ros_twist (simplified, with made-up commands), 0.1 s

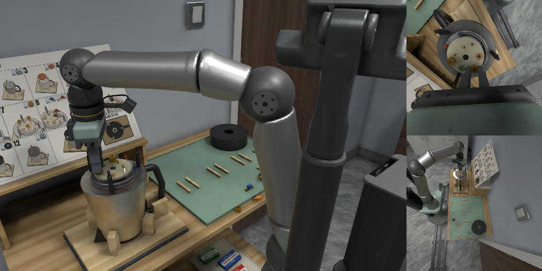R 388 287 236, 0 1 -100, -86 51 0, 16. Base. Camera -241 482 620, 70 -56 -45, -63 -78 0

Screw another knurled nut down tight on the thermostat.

twist: {linear: {x: 0.000, y: 0.001, z: 0.000}, angular: {x: -0.08, y: -0.01, z: 2.01}}
gripper: {position: 0.031}
cmd_vel: {linear: {x: 0.000, y: 0.000}, angular: {z: 0.00}}
